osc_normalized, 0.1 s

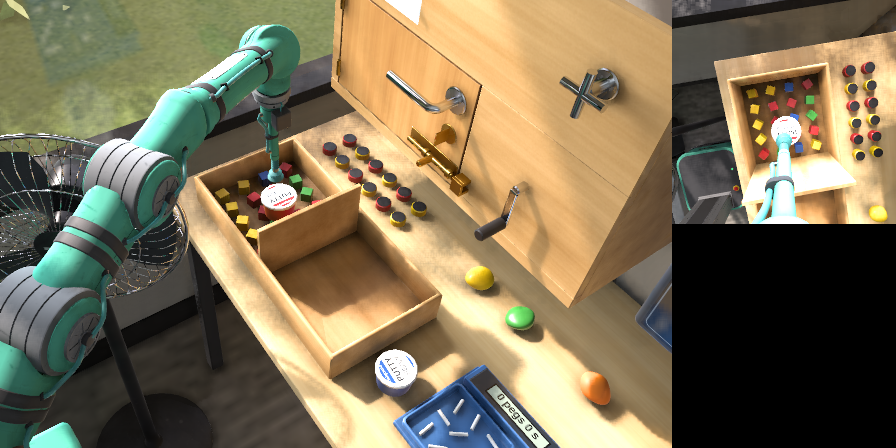R 464 -647 145, 2 -3 -100, 0 -100 3, 40. Camera -391 -156 1099, 53 -41 -74, -56 -83 5

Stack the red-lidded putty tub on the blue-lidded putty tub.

[0.008, -0.014, -0.030, 0.014, 0.005, -0.001, -1.00]
